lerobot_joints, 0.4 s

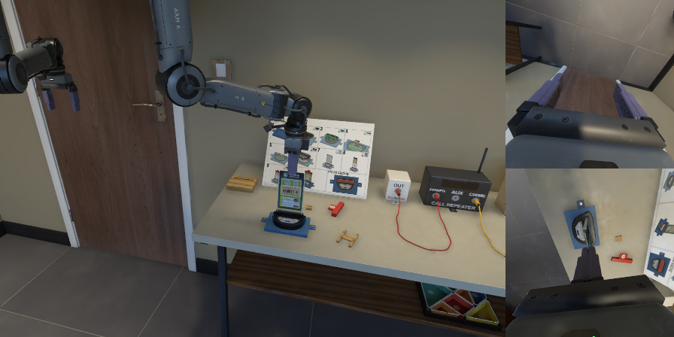R joints -1 -4 44 83 9 -79 38, 301 -489 961, 1 0 -100, 100 1 1, 0. L joints -9 -4 25 110 0 -99 -21, 340 391 1091, 0 0 -100, -9 100 0, 94. Torso joints 767. Base. Camera -652 -600 1416, 88 22 -43, 25 -97 1
{"right_j1.pos": -1.4, "right_j2.pos": -4.1, "right_j3.pos": 43.6, "right_j4.pos": 82.8, "right_j5.pos": 8.5, "right_j6.pos": -78.8, "right_j7.pos": 37.5, "right_grip.pos": 0, "left_j1.pos": -9.3, "left_j2.pos": -4.4, "left_j3.pos": 25.3, "left_j4.pos": 109.8, "left_j5.pos": 0.4, "left_j6.pos": -99.3, "left_j7.pos": -20.7, "left_grip.pos": 100, "t1.pos": 767.1, "forward.pos": 0.0, "left.pos": 0.0, "turn_left.pos": 0.0}

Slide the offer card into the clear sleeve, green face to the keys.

{"right_j1.pos": -1.0, "right_j2.pos": -3.9, "right_j3.pos": 43.9, "right_j4.pos": 81.0, "right_j5.pos": 8.4, "right_j6.pos": -77.2, "right_j7.pos": 37.5, "right_grip.pos": 17, "left_j1.pos": -9.3, "left_j2.pos": -4.4, "left_j3.pos": 25.3, "left_j4.pos": 109.8, "left_j5.pos": 0.4, "left_j6.pos": -99.3, "left_j7.pos": -20.7, "left_grip.pos": 100, "t1.pos": 767.1, "forward.pos": -0.1, "left.pos": 0.1, "turn_left.pos": 0.0}
